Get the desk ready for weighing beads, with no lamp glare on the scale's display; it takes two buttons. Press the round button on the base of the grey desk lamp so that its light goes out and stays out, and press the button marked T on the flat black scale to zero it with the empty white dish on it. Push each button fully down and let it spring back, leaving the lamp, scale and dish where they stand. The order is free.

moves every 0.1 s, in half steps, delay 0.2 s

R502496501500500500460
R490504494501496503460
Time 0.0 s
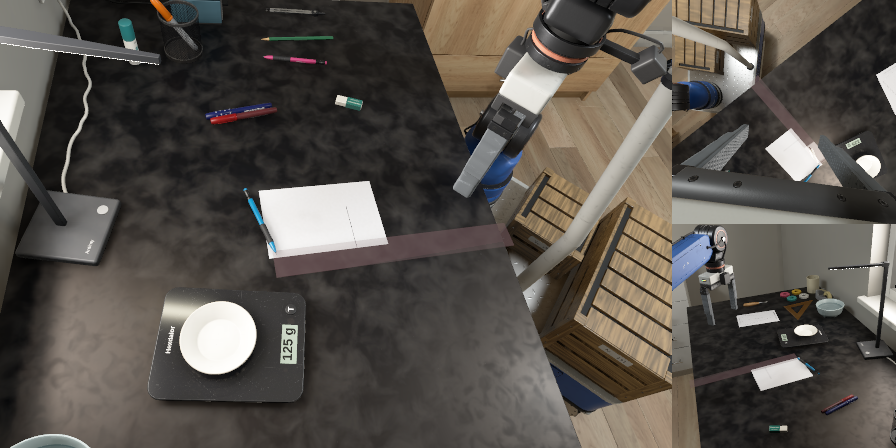C557 R568614351500600500441499419128

R471516482502488507460
R446532468502478512500
R426544458500470515500
R418554453502466518460
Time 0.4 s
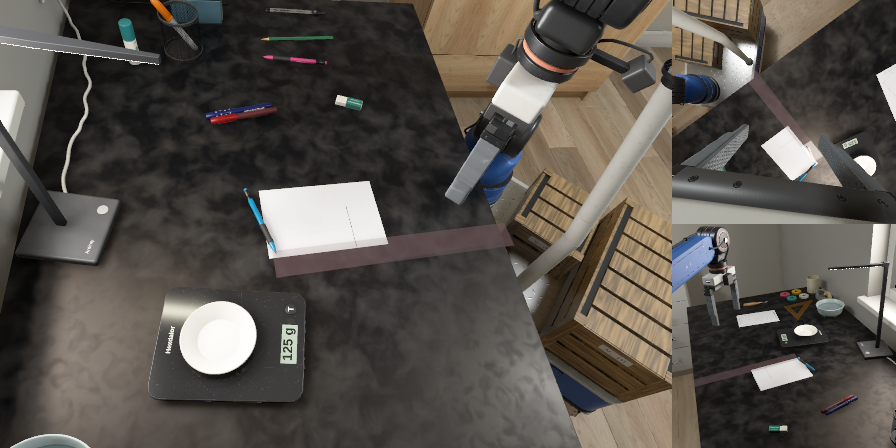C557 R564616349497600500446499416127

R416556452502464518460
R418558451502464518460
R418560453502464518460
R420562451503464520466
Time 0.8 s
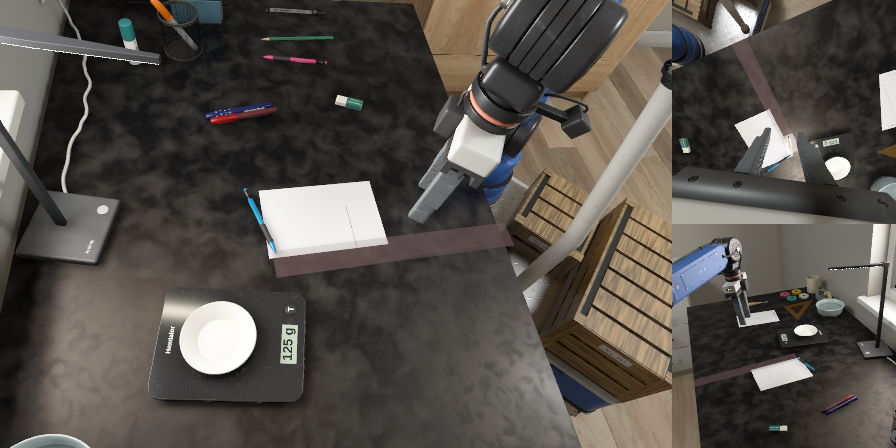C557 R547628339486599500469495405035

R420562453501464520500
R424564453501466520500
R423568455502466518500
R428570454502466518500
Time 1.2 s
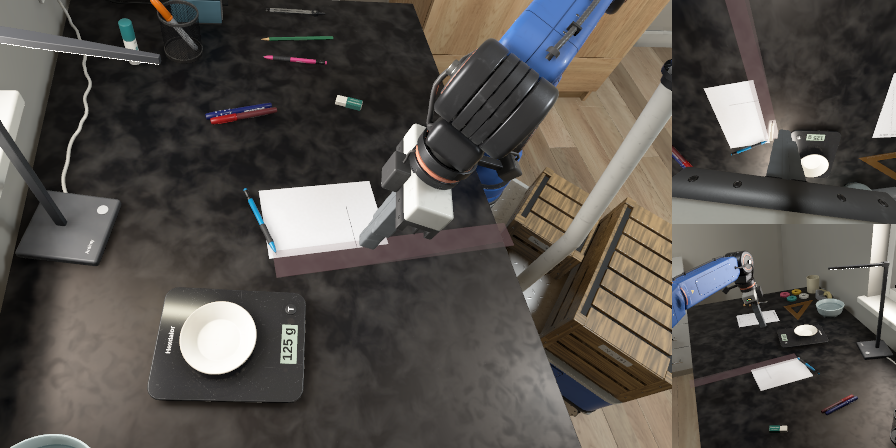C557 R529642329474597496494495400000

R429572457502466518500
R438568461502468518500
R449562467500472515500
R463550475499478513500
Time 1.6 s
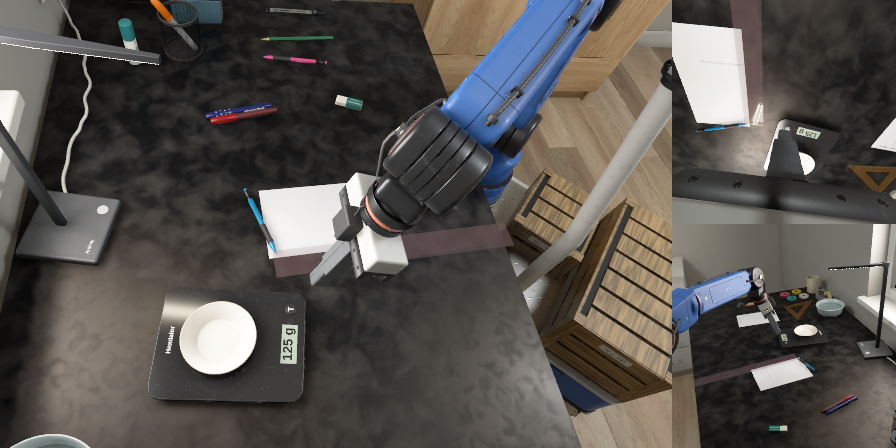C557 R514657320465593491519498402000

R476538484499484508500
R488522491500492506500
hold
hold
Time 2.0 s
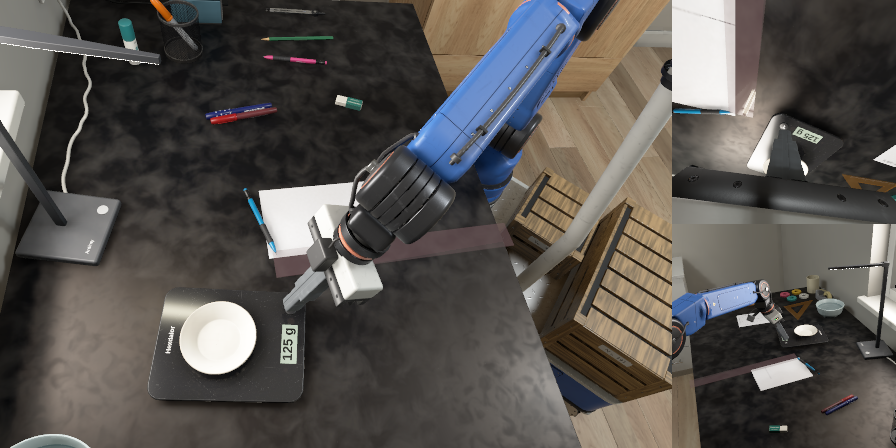C557 R506668315460590486533500406000

R502494501
R502496501
hold
hold
R504492501
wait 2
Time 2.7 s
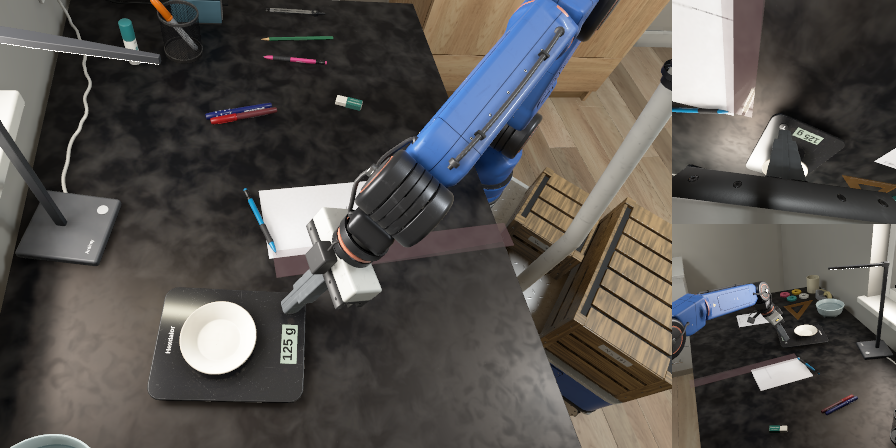C557 R506668315459590486533500406000

hold
hold
R500500500
R497504501
R496506500
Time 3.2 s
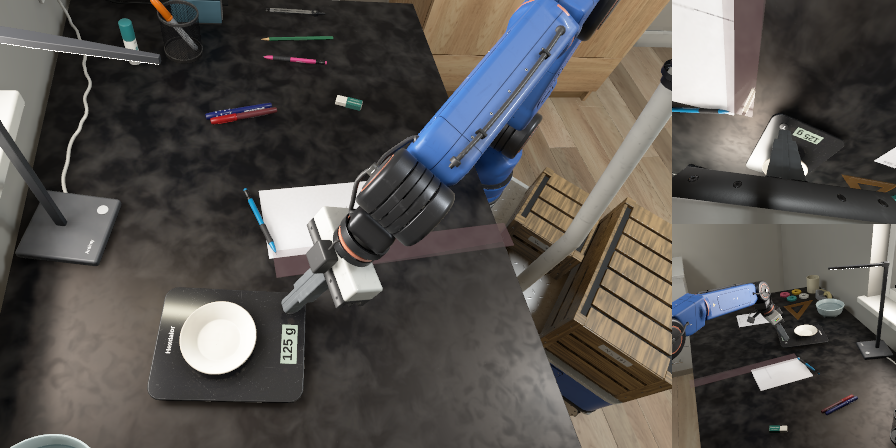C557 R506668315459590486533500406000

R496506500
R500506500
R502508501
R502508501
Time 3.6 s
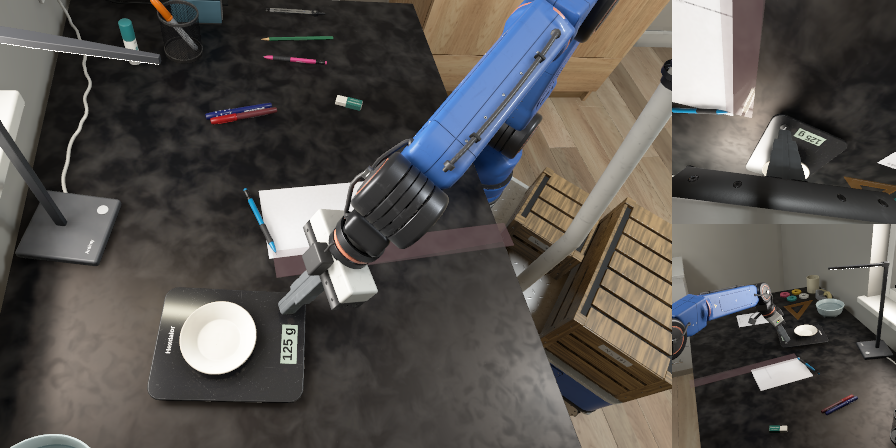C557 R505670315459590486533500406000

R502508501
R502508501
R502510501
R502496501500500500500
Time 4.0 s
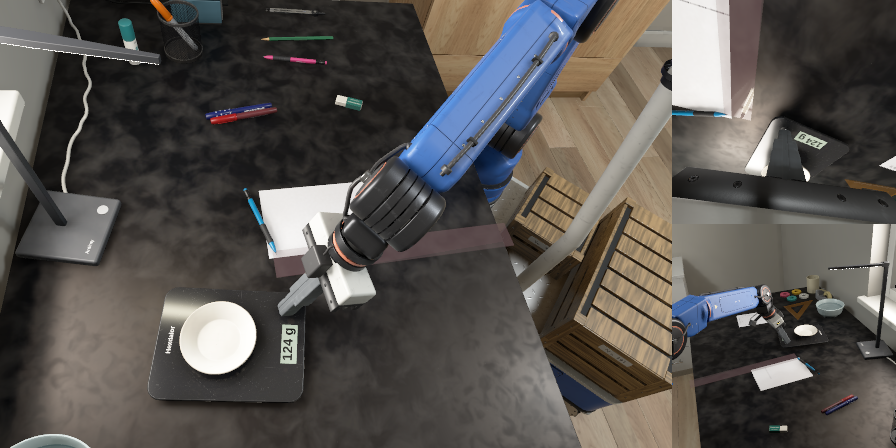C557 R505672315459590485533500406000

hold
hold
hold
hold
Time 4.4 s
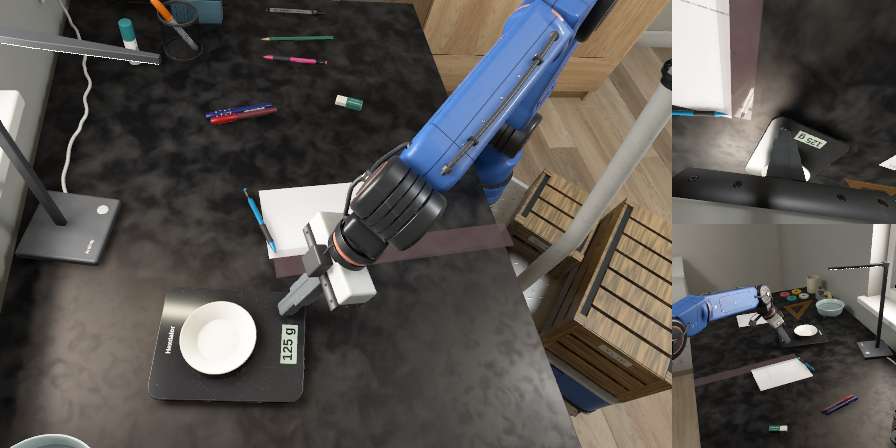C557 R505672315459590485533500406000

hold
R502478501
R497460501500498500500
R473454513499496502500
R444464527498492506500
R420472539496490509500
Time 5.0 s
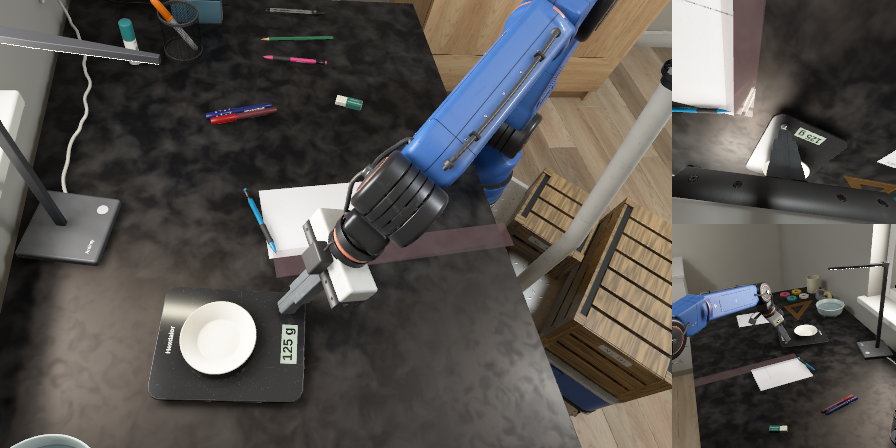C557 R505668315459590485534500406000

R407478545496490511500
R400482547496490509500
R399486549497492507500
R399490549497494507500
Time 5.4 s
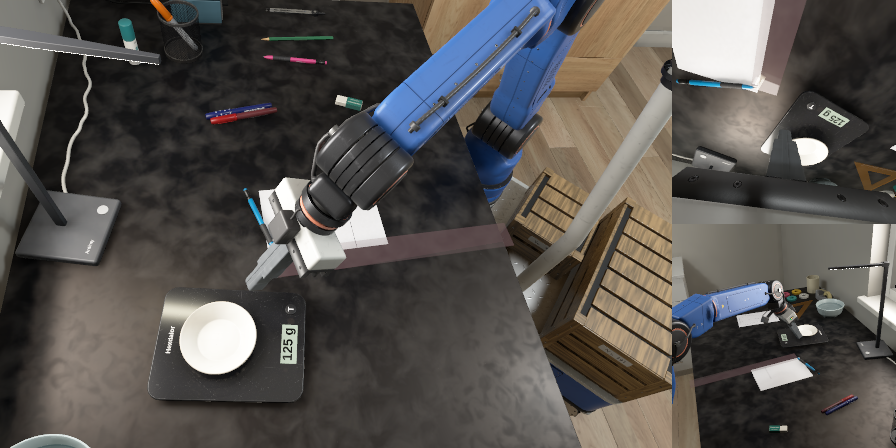C557 R489663323455587481540500408000

R401494549497494507500
R401496549497494507500
R401498549498496506500
R401500549499498504500
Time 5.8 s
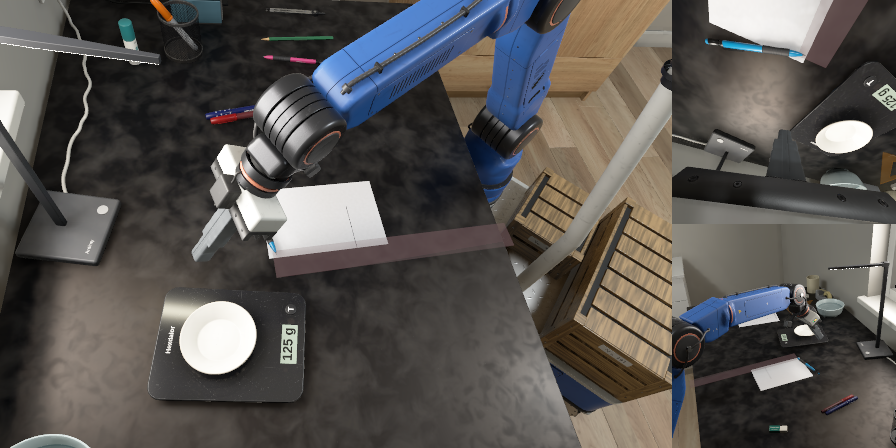C557 R468662333453585476545500410000

R401500549499498504500
R401504549
R404508548
R414512544
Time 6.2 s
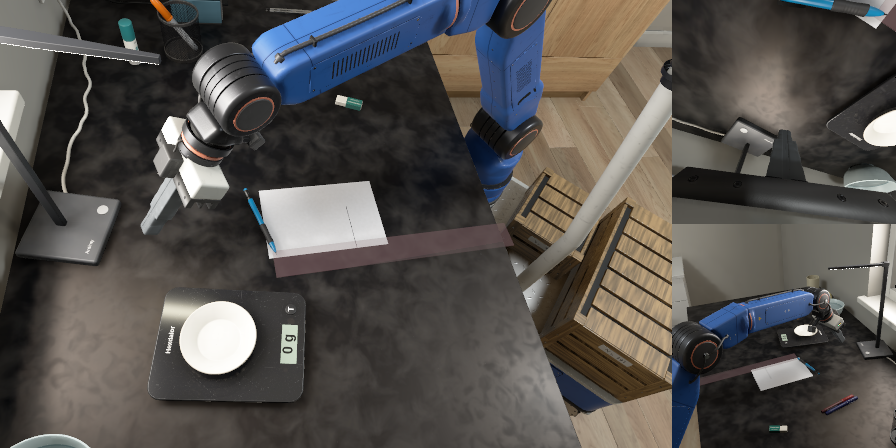C557 R447662343452584474547500412000

R430512537
R449512527
R465510518499500502500
R484504509
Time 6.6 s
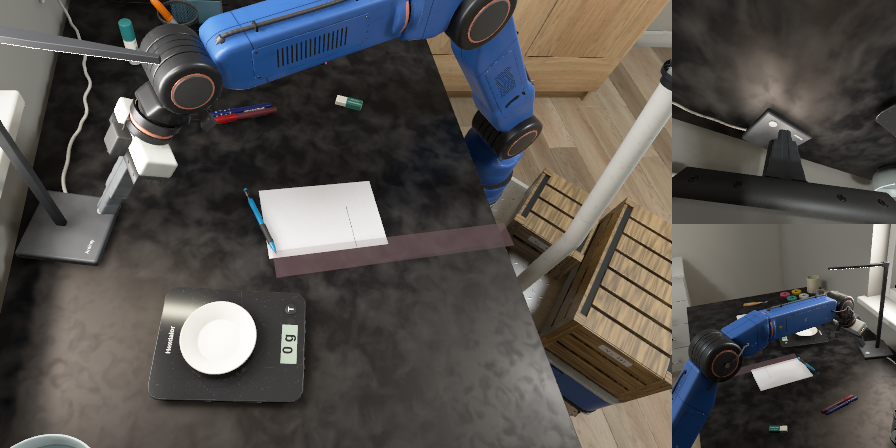C557 R429666352452583474547500412000

R497498503
hold
hold
hold
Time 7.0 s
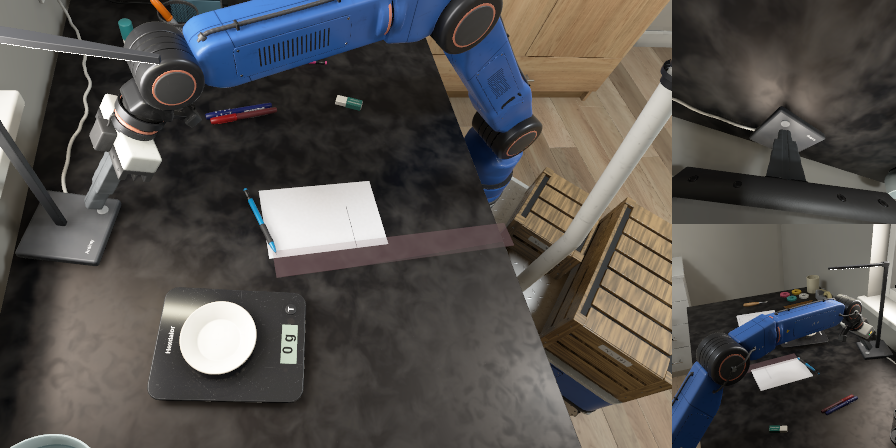C557 R424668354451583473547500412000

hold
R503494499
hold
R503494499
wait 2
R502498501
R502502501
R502506501
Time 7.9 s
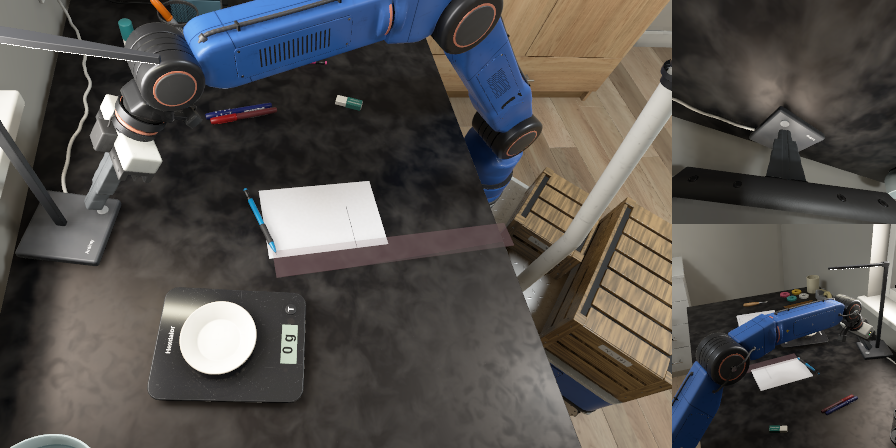C557 R424668354451583474547500412000

R502506501
R502508501
R502508501
R502508501
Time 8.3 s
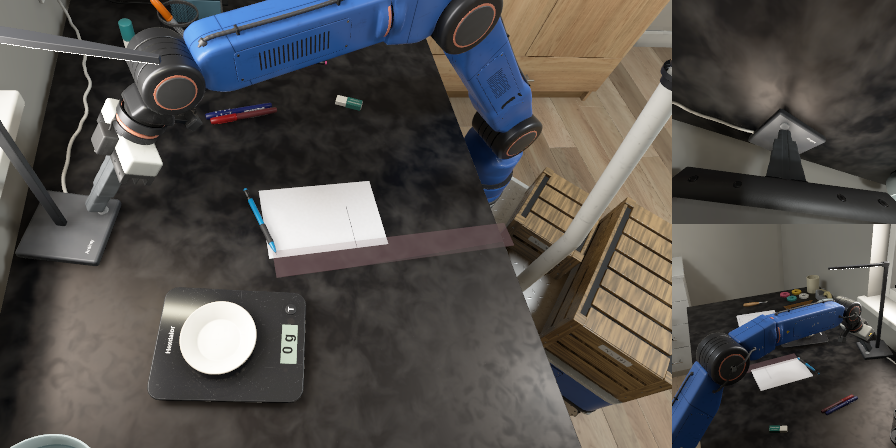C557 R424670354451583474547500412000

R504506501
R504508501
R502512501
R502496501500500500500
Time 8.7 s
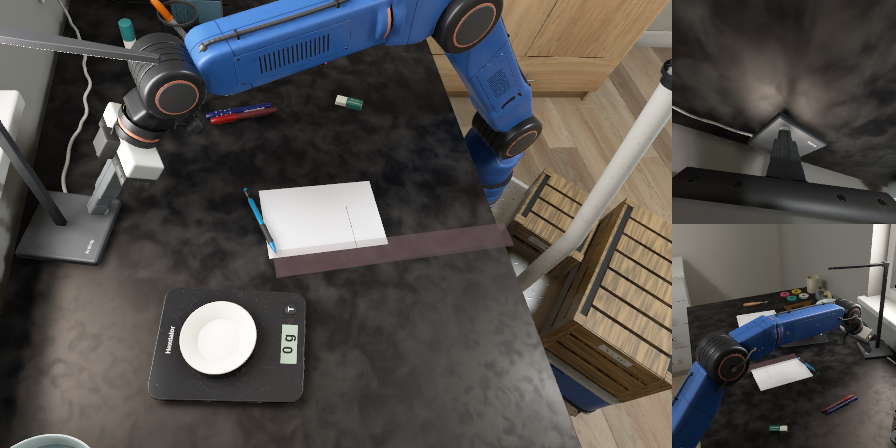C557 R424671354451583473547500412000

hold
hold
hold
hold
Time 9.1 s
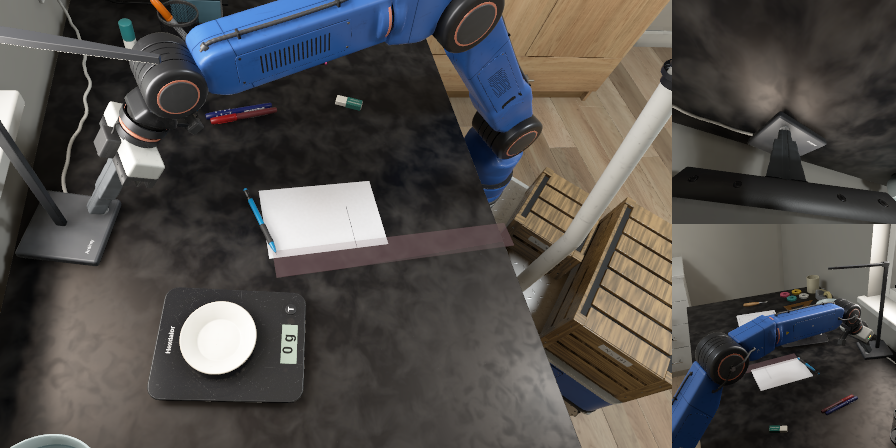C557 R424671354450582473547500412000

hold
R502478501
R507458503502500501540
R527450513502500501540
R552454527500500500540
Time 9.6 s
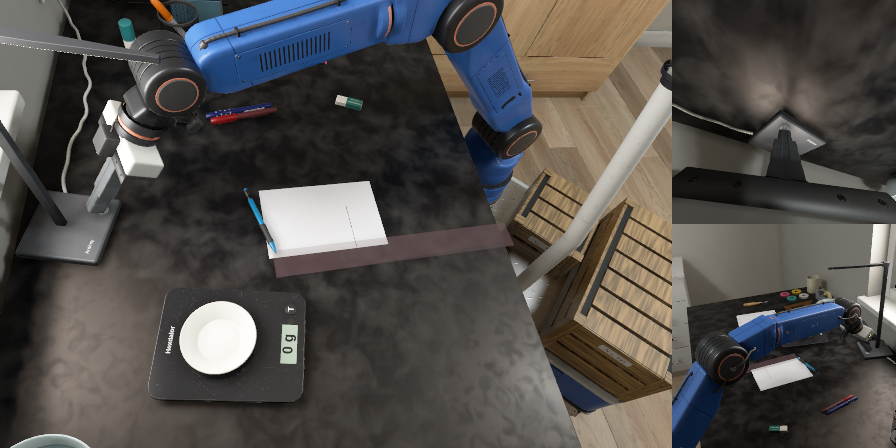C557 R424669354451583473547500412000

R570450536500500500540
R578444542500500500540
R579438540500500500540
R578436542501500498540
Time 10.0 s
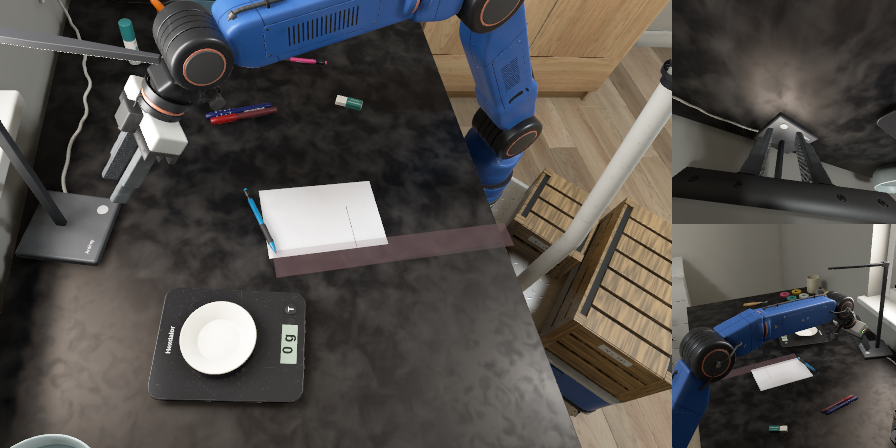C557 R435660360450583474547500412053

R578438542501500498540
R576438541501500498533
R566446535
R552460527
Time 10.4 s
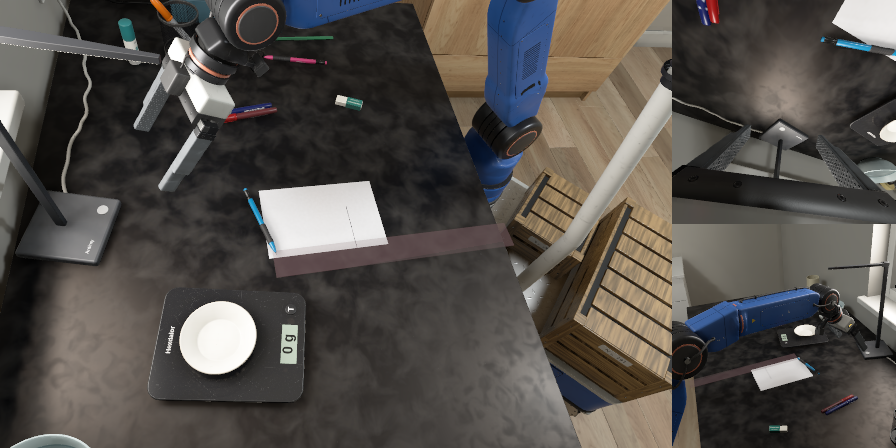C557 R451648369450583473547500412128

R531476514
R513488505
hold
hold
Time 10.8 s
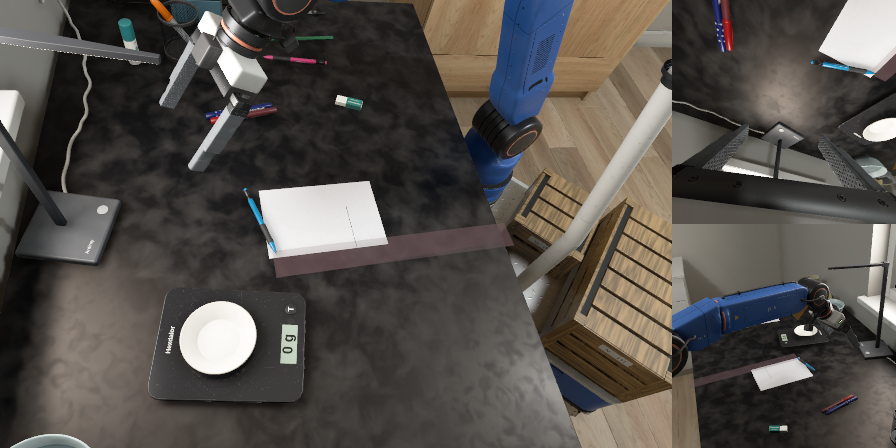C557 R459641373451583474547500412128

hold
hold
hold
hold
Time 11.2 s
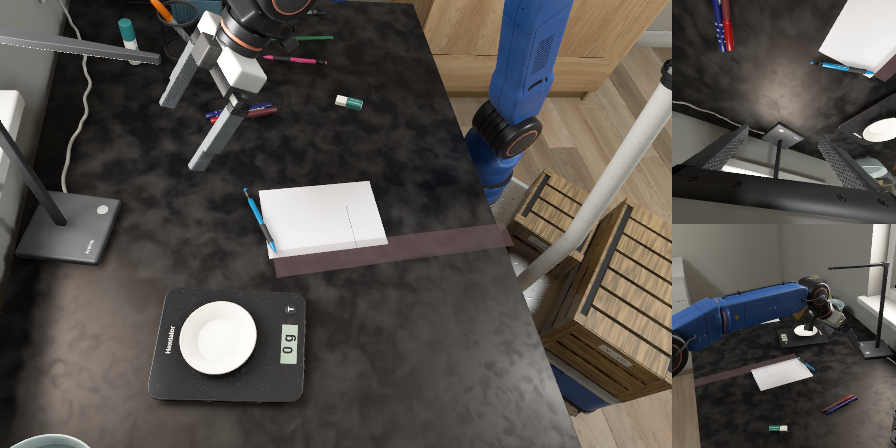C557 R459641373451583474547500412128

hold
hold
hold
hold
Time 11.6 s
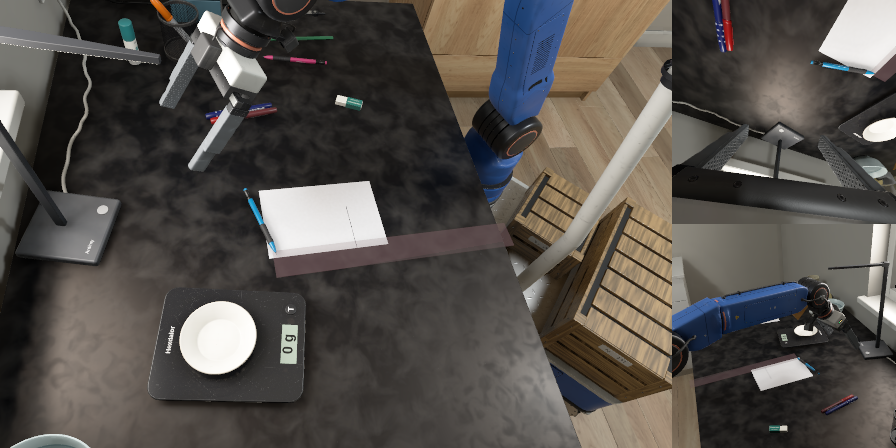C557 R459641373451583474547500412128

done
